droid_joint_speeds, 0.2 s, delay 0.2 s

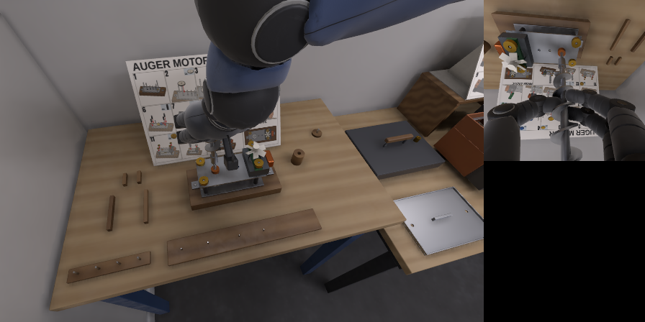R joints 111 25 -114 110 -68 -25 94, 869 -63 235, 61 -3 -79, 16 98 8, 4, tips 0 -16 158, 15 10 160, -15 11 160. Torso joints 751. Base. Camera 530 34 588, 53 -28 -80, -42 -91 4

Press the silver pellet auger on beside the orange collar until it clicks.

[-0.04, -0.01, -0.01, 0.00, 0.01, -0.04, 0.00, 1.00, 0.000, 0.000, 0.000, 0.000, 0.000, 0.000, 0.000, 0.000, 0.000, 0.000, 0.000, 0.000, 0.00]
